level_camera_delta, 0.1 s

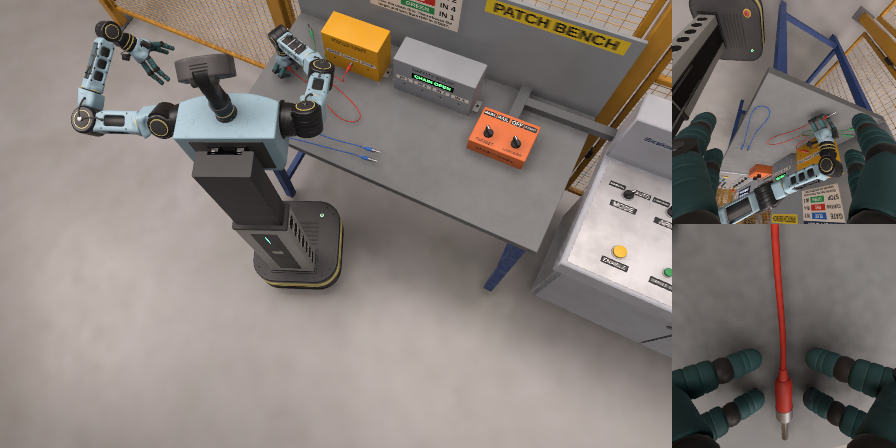R -405 1766 1316, 0 100 1, -72 0 -70, 30, tips 19 -23 109, 19 23 109, -19 23 109, -19 -23 109. L -800 1456 1155, 52 85 -1, 2 0 100, 112, tips 19 66 131, 19 -66 131, -19 -66 131, -19 66 131. Base. Camera 2659, -11 94 33, 99 12 0

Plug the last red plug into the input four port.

R500500500500500500490t500505500i500495500m500495500r500505500 L500500500t500500500i500500500m500500500r500500500 B500500500
